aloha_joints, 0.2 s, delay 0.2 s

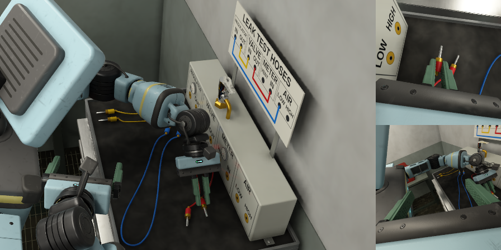R joints 84 36 9 144 -69 89 31, 269 -153 344, 28 91 -29, 95 -31 -5, 110. L joints 104 16 -81 73 -75 61 -45, 570 -64 50, 1 -65 -76, -99 9 -8, 13. Torso joints 449. Camera 203 -826 1072, 27 69 -67, 95 -29 9
[1.821, 0.271, -1.419, 1.279, -1.306, 1.059, -0.792, 0.12, 1.472, 0.627, 0.164, 2.509, -1.199, 1.557, 0.533, 1.00, 0.449]

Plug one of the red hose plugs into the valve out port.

[1.896, 0.408, -1.485, 1.512, -1.478, 0.928, -0.315, 0.00, 1.472, 0.627, 0.164, 2.510, -1.199, 1.557, 0.533, 1.00, 0.449]
